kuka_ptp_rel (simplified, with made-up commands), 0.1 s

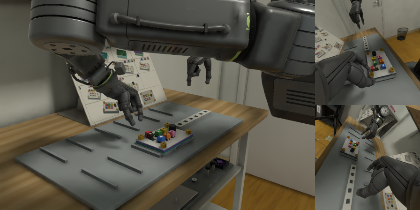R joints 119 65 -125 126 103 -40 -12, 422 -163 149, 0 0 -100, 42 91 0, 40, tips 12 3 104, 12 75 105, 5 37 62, -8 34 55, -18 32 50. L joints 101 51 -118 101 138 -54 -43, 430 137 98, -40 -7 -92, -22 98 2, 16, tips 12 -18 104, 13 -57 105, 6 -36 62, -8 -33 56, -18 -33 50. Torso joints 671. Base. Camera -41 673 361, 58 -76 -30, -79 -61 3

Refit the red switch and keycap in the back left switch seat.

R: PTP_REL {A1 -0.31, A2 0.18, A3 0.60, A4 0.05, A5 -0.05, A6 -0.37, A7 0.09}
R: GRIP(40.4)
L: PTP_REL {A1 -2.14, A2 -1.41, A3 1.55, A4 -1.42, A5 0.42, A6 -0.89, A7 0.28}
L: GRIP(12.4)
L: SET_thumb({thumb_x -1.0, thumb_y -2.6, thumb_z -0.1})
SET_torso({t1 -1.0})
